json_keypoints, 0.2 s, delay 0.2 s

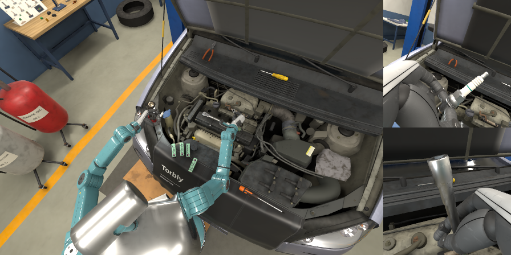R 497 -715 945, 79 -28 -55, -10 -94 32, 0, tips 11 43 124, 22 44 123, 5 44 57. L 530 -234 1171, -20 -86 -47, -96 26 -7, 2, tips 18 -34 106, 19 -57 108, 7 -45 63. Base. Camera -35 -241 2006, 46 -13 -88, -38 -92 -7
{"right": {"points": [402.2, -681.8, 1010.6, 498.1, -705.5, 941.7, 496.0, -724.3, 948.2], "thumb": [10.6, 43.2, 123.9], "index": [21.9, 44.3, 122.9], "middle": [5.3, 44.5, 57.1]}, "left": {"points": [553.8, -130.6, 1226.5, 519.2, -231.2, 1169.8, 540.3, -236.9, 1171.3], "thumb": [17.8, -33.8, 106.4], "index": [18.8, -56.8, 107.6], "middle": [6.6, -44.6, 63.2]}, "base": [0.0, 0.0, 0.000]}

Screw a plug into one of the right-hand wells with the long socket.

{"right": {"points": [394.4, -675.0, 1004.5, 493.4, -700.0, 940.6, 490.8, -718.7, 947.1], "thumb": [14.1, 53.3, 120.5], "index": [20.6, 39.7, 120.6], "middle": [6.4, 44.9, 62.8]}, "left": {"points": [559.1, -130.3, 1223.9, 525.2, -231.1, 1167.5, 544.4, -236.4, 1168.8], "thumb": [18.2, -39.3, 103.8], "index": [19.9, -50.8, 104.1], "middle": [6.6, -44.7, 63.2]}, "base": [0.5, 0.0, 0.003]}
